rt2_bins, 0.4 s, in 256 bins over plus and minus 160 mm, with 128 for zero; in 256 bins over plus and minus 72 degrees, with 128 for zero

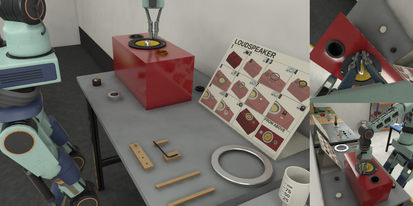R 566 191 226, 0 0 -100, 87 -50 0, 6. Base. Camera 16 -979 549, 38 80 -47, 90 -43 0

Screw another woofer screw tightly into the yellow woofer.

0 128 128 128 128 128 127 217 128 128 128
